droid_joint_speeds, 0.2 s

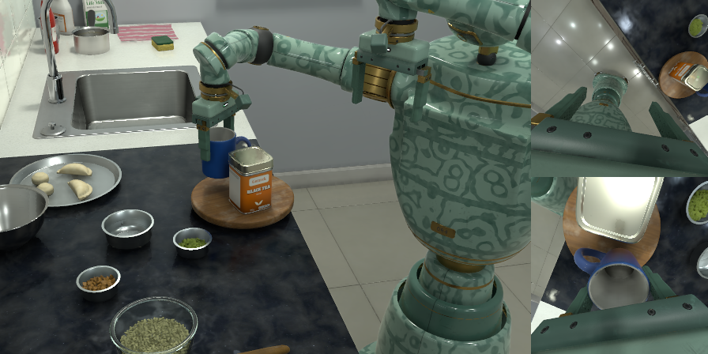R joints 121 73 -97 102 143 -126 -25, 460 -419 130, 0 0 -100, 99 17 0, 76. L joints 146 1 -95 73 -88 124 -150, 411 -45 322, 0 0 -100, 0 -100 0, 110. Torso joints 258. Camera 1326 454 736, -67 -56 -48, -65 76 2

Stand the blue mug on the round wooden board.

[-0.33, 0.06, 0.01, 0.12, -0.42, 0.44, -0.23, 0.39, -0.01, 0.00, 0.00, 0.00, 0.00, 0.00, -0.01, 0.00, 0.000]
